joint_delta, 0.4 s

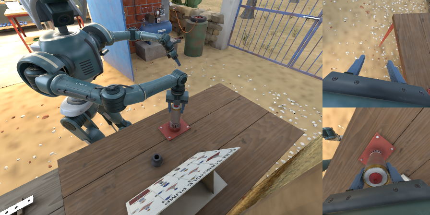R joints 84 10 -88 57 -96 88 -47, 575 -57 158, 0 -1 -100, 100 8 0, 58. L joints 57 70 -57 100 -124 74 53, 533 440 196, 47 20 -86, 40 -91 1, 64. Torso joints 440. Base. Camera 603 -638 725, -13 71 -69, 98 18 -1

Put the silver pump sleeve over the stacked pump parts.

R492498509497492503882490 L500499500499500500500500 B500500500
